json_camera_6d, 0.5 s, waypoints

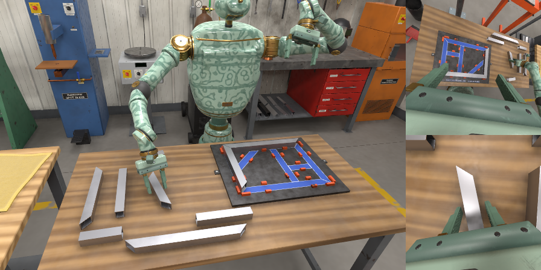R -178 206 986, 19 97 14, -88 24 -41, 52. L 396 -310 1032, -19 98 -2, -96 -19 -21, 110. Base. Camera 739, 3 -84 -54
{"right": {"position": [-0.178, 0.206, 0.986], "rotation": [0.434, 0.044, -0.900, -0.880, 0.236, -0.413], "gripper": 0.052}, "left": {"position": [0.396, -0.310, 1.032], "rotation": [0.207, 0.018, -0.978, -0.961, -0.186, -0.207], "gripper": 0.110}, "base": [0.000, 0.000, 0.000]}

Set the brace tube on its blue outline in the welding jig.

{"right": {"position": [-0.177, 0.203, 0.984], "rotation": [0.434, 0.044, -0.900, -0.880, 0.236, -0.413], "gripper": 0.001}, "left": {"position": [0.396, -0.310, 1.032], "rotation": [0.207, 0.018, -0.978, -0.960, -0.186, -0.207], "gripper": 0.110}, "base": [0.000, 0.000, 0.000]}
